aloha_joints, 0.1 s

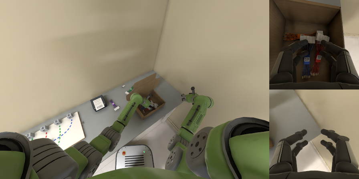R joints 43 -10 32 88 42 -85 70, 508 -500 151, 63 -20 -75, -5 -97 22, 37, tips 18 -27 146, 18 27 147, -18 27 147, -18 -27 146. L joints -33 9 17 67 46 -76 80, 498 -181 51, 19 -57 -80, -86 -49 14, 34, tips 18 25 146, 18 -25 147, -18 -25 147, -18 25 147. Torso joints 792. Base. Head -3 53. Camera 107 -6 830, 60 -3 -80, -6 -100 0
[-0.567, 0.149, 0.301, 1.162, 0.801, -1.322, 1.405, 0.27, 0.018, 0.025, 0.146, 0.018, -0.025, 0.147, -0.018, -0.025, 0.147, -0.018, 0.025, 0.147, 0.751, -0.180, 0.566, 1.529, 0.733, -1.483, 1.223, 0.30, 0.018, -0.027, 0.146, 0.018, 0.027, 0.147, -0.018, 0.027, 0.147, -0.018, -0.027, 0.146, 0.792, 0.000, 0.000, 0.000, -0.060, 0.929]

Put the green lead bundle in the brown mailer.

[-0.567, 0.149, 0.301, 1.162, 0.801, -1.322, 1.405, 0.27, 0.018, 0.026, 0.147, 0.018, -0.026, 0.147, -0.018, -0.025, 0.146, -0.018, 0.025, 0.147, 0.751, -0.180, 0.566, 1.529, 0.733, -1.483, 1.223, 0.30, 0.018, -0.027, 0.146, 0.018, 0.027, 0.146, -0.018, 0.027, 0.146, -0.018, -0.027, 0.146, 0.792, 0.000, 0.000, 0.000, -0.060, 0.929]
